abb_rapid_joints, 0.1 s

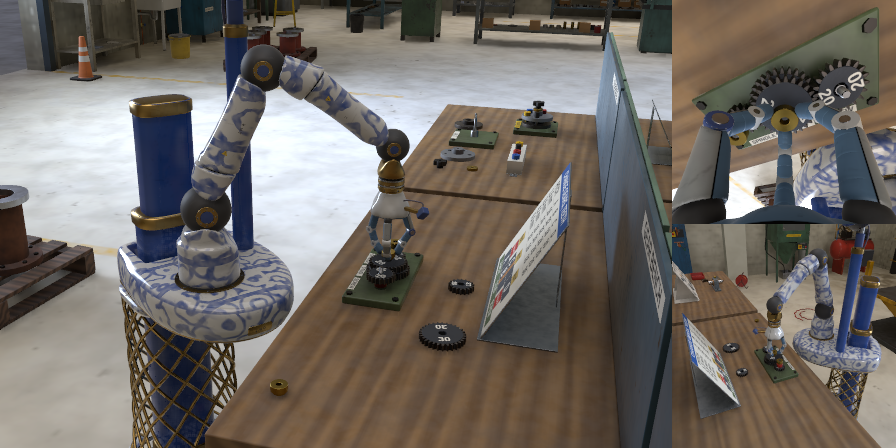R joints -67 17 -8 110 3 52 163, 268 357 939, 0 0 -100, -26 -97 0, 29, tips 0 -23 146, 21 11 146, -18 12 145. Torso joints 489. Base. Camera 1531 -663 1648, -77 53 -37, 56 83 1
MoveAbsJ [-66.7,17.5,-7.9,110.3,2.7,52.4,162.6], vmax, fine, tool0;
g_MoveTo 29.3;
Set_thumb [0.0,-22.5,145.6];
Set_index [20.5,11.2,146.0];
Set_middle [-18.3,12.2,145.4];
Set_torso [488.6];
Set_base [0.0,0.0,0.0];

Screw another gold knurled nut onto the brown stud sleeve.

MoveAbsJ [-66.0,17.4,-6.8,110.4,2.2,52.4,158.1], vmax, fine, tool0;
g_MoveTo 31.7;
Set_thumb [0.0,-24.4,145.6];
Set_index [20.3,11.6,145.7];
Set_middle [-20.3,12.6,145.4];
Set_base [0.2,0.1,0.0];
